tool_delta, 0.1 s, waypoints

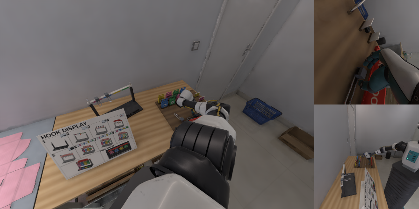R 332 692 553, 15 91 -39, 94 0 35, 41, tips 15 18 124, 23 74 125, 6 75 125, -10 41 66, -22 39 60. Base. Head -56 46. Camera 732, 0 72 69, 100 0 0

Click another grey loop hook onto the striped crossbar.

R503500508500500500501t500500500i500500500m500499500r500500500l500500499 B500500500 E500500
